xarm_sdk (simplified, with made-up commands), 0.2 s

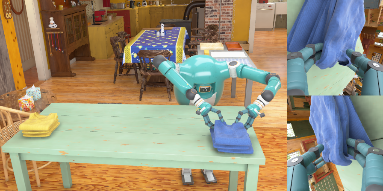R 679 -41 870, 56 57 -60, -40 -44 -80, 49, tips 0 -34 146, 12 32 147, -12 33 147. L 698 79 863, 27 -74 -61, 21 -57 79, 49, tips 0 33 145, 12 -32 146, -12 -34 147. Base. Camera 2243 -514 1661, -94 3 -35, 5 100 -4
right.set_servo_cartesian([679.4, -40.9, 869.9, -126.8, -1.2, -43.9])
right.set_gripper_position(330)
right.move_thumb(0.0, -33.7, 145.9)
right.move_index(11.5, 32.2, 146.6)
right.move_middle(-11.5, 32.5, 147.0)
left.set_servo_cartesian([698.0, 79.2, 863.4, 127.6, 0.2, 20.2])
left.set_gripper_position(333)
left.move_thumb(0.0, 33.3, 145.0)
left.move_index(11.5, -32.1, 146.3)
left.move_middle(-11.5, -34.3, 146.7)
base.move(0.0, 0.0, 0.0)

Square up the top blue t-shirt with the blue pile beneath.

right.set_servo_cartesian([679.3, -34.5, 868.9, -126.7, -1.2, -43.9])
right.move_thumb(0.0, -34.2, 145.8)
right.move_index(11.5, 32.5, 146.9)
right.move_middle(-11.5, 32.1, 146.9)
left.set_servo_cartesian([695.1, 73.8, 863.4, 127.5, 0.2, 20.1])
left.set_gripper_position(335)
left.move_thumb(0.0, 33.5, 145.1)
left.move_index(11.5, -31.7, 146.4)
left.move_middle(-11.5, -34.2, 145.8)
base.move(0.0, -0.1, 0.0)
